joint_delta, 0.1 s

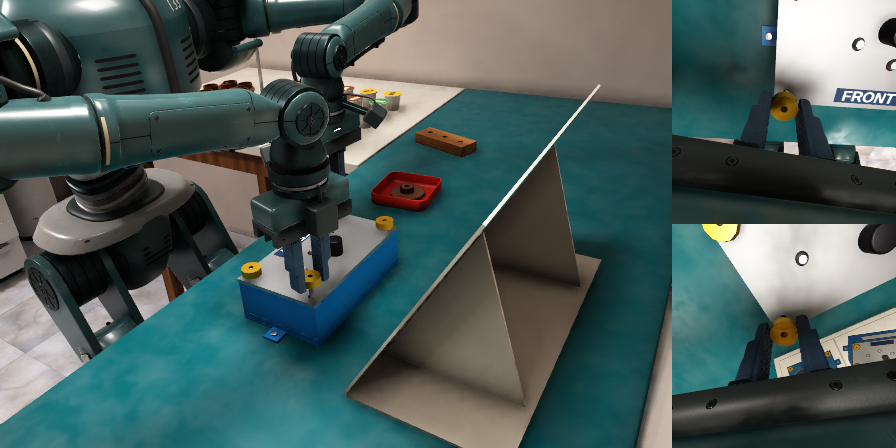R joints 94 30 -100 100 -88 81 -94, 447 -97 98, -1 0 -100, 28 96 0, 26. L joints 92 36 -97 123 -91 84 77, 350 98 106, 0 -1 -100, -16 -99 1, 26. Torso joints 412. Base. Camera 806 -548 487, -50 72 -49, 84 54 -7

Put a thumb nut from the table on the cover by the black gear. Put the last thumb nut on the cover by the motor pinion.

R509501504502508507500492 L511495491500504492754493 T492 B500500500
